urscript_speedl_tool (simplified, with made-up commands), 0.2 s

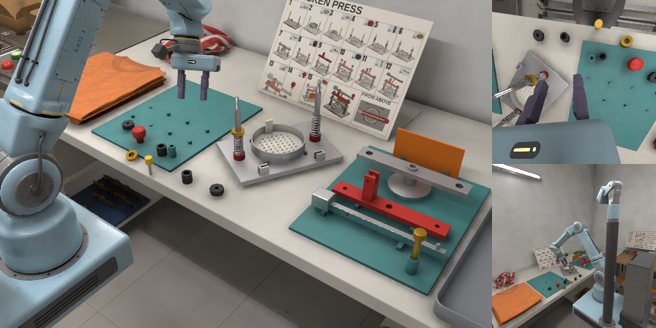R -150 561 1039, -9 88 -47, -95 6 29, 42. Base. Camera 1580, -1 59 81, 100 2 0

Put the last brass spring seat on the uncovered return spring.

speedl(in_tool([-0.008, 0.215, 0.172, 0.19, -0.22, -0.11]), a=5)
rq_move(106)
set_base([0.000, 0.000, 0.00])
